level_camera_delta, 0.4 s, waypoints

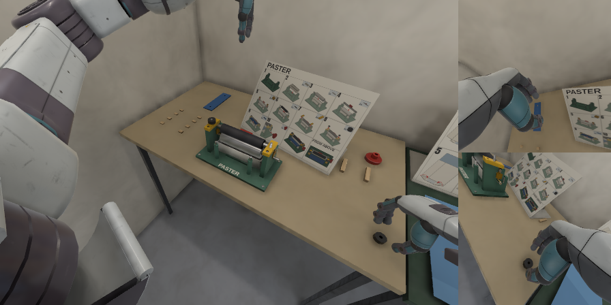R 414 487 200, -1 100 1, 6 -1 100, 48, tips 21 24 153, 34 93 155, 9 92 155. L 51 179 779, 0 100 0, -20 0 -98, 43, tips 22 -26 153, 34 -90 154, 9 -89 154. Base. Head 47 45. Camera 1349, 0 71 71, 100 0 0

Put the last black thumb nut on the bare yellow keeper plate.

R501541501500501499501t500500500i501500500m500500500 L500500500500500500499t500499500i499499500m500500500 B500500500
